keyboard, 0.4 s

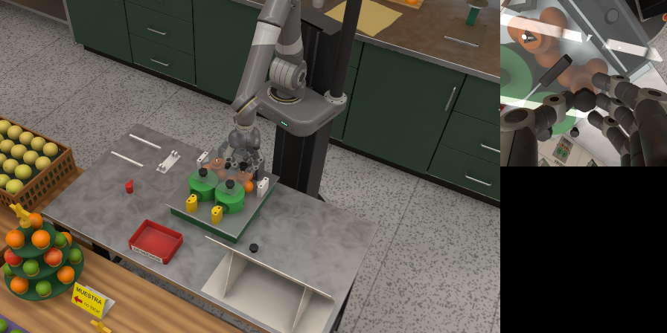R 26 1366 1338, -1 100 0, 96 1 27, 25, tips 0 -23 175, 30 19 177, 0 25 178, -30 18 177. Base. Camera 1572, 3 72 70, 100 -4 0

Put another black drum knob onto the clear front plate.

> f3 x15
